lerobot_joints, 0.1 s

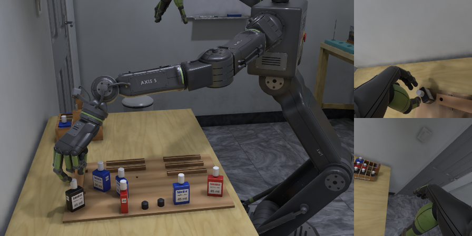R joints 116 10 -80 100 -99 100 -92, 424 52 386, 0 0 -100, 100 0 0, 96, tips 15 -12 123, 21 106 124, 4 106 125, -13 107 122, -28 104 102. L joints 47 79 -49 48 61 -55 43, 391 797 112, 0 -1 -100, -38 -93 1, 24, tips 15 -27 124, 24 -66 125, 6 -66 125, -10 -41 66, -22 -40 59. Torso joints 427. Base. Camera -165 1526 611, 33 -87 -37, -93 -36 0
{"right_j1.pos": 115.9, "right_j2.pos": 10.1, "right_j3.pos": -79.8, "right_j4.pos": 100.0, "right_j5.pos": -99.5, "right_j6.pos": 99.9, "right_j7.pos": -91.8, "right_grip.pos": 100, "right_thumb_x.pos": 15.0, "right_thumb_y.pos": -12.0, "right_thumb_z.pos": 123.1, "right_index_x.pos": 21.1, "right_index_y.pos": 105.7, "right_index_z.pos": 124.2, "right_middle_x.pos": 4.0, "right_middle_y.pos": 106.3, "right_middle_z.pos": 125.3, "right_ring_x.pos": -12.5, "right_ring_y.pos": 106.7, "right_ring_z.pos": 121.6, "right_little_x.pos": -28.1, "right_little_y.pos": 104.4, "right_little_z.pos": 102.2, "left_j1.pos": 47.4, "left_j2.pos": 78.8, "left_j3.pos": -49.1, "left_j4.pos": 47.8, "left_j5.pos": 60.9, "left_j6.pos": -55.0, "left_j7.pos": 43.1, "left_grip.pos": 25, "left_thumb_x.pos": 14.9, "left_thumb_y.pos": -27.3, "left_thumb_z.pos": 124.4, "left_index_x.pos": 24.1, "left_index_y.pos": -66.1, "left_index_z.pos": 125.1, "left_middle_x.pos": 5.9, "left_middle_y.pos": -66.2, "left_middle_z.pos": 125.4, "left_ring_x.pos": -9.8, "left_ring_y.pos": -40.5, "left_ring_z.pos": 65.7, "left_little_x.pos": -21.5, "left_little_y.pos": -39.5, "left_little_z.pos": 59.1, "t1.pos": 427.1, "forward.pos": 0.0, "left.pos": 0.0, "turn_left.pos": 0.0}

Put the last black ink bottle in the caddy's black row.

{"right_j1.pos": 115.9, "right_j2.pos": 10.0, "right_j3.pos": -79.8, "right_j4.pos": 99.9, "right_j5.pos": -99.5, "right_j6.pos": 99.9, "right_j7.pos": -91.9, "right_grip.pos": 100, "right_thumb_x.pos": 14.9, "right_thumb_y.pos": -12.0, "right_thumb_z.pos": 123.1, "right_index_x.pos": 21.1, "right_index_y.pos": 105.6, "right_index_z.pos": 124.3, "right_middle_x.pos": 3.9, "right_middle_y.pos": 106.3, "right_middle_z.pos": 125.3, "right_ring_x.pos": -12.6, "right_ring_y.pos": 106.7, "right_ring_z.pos": 121.6, "right_little_x.pos": -28.2, "right_little_y.pos": 104.3, "right_little_z.pos": 102.2, "left_j1.pos": 46.0, "left_j2.pos": 77.9, "left_j3.pos": -49.4, "left_j4.pos": 47.3, "left_j5.pos": 60.6, "left_j6.pos": -53.5, "left_j7.pos": 44.8, "left_grip.pos": 24, "left_thumb_x.pos": 15.1, "left_thumb_y.pos": -27.2, "left_thumb_z.pos": 124.4, "left_index_x.pos": 24.1, "left_index_y.pos": -66.2, "left_index_z.pos": 125.0, "left_middle_x.pos": 5.8, "left_middle_y.pos": -66.2, "left_middle_z.pos": 125.3, "left_ring_x.pos": -9.9, "left_ring_y.pos": -40.5, "left_ring_z.pos": 65.5, "left_little_x.pos": -21.3, "left_little_y.pos": -39.6, "left_little_z.pos": 59.1, "t1.pos": 427.1, "forward.pos": 0.1, "left.pos": 0.0, "turn_left.pos": 0.0}
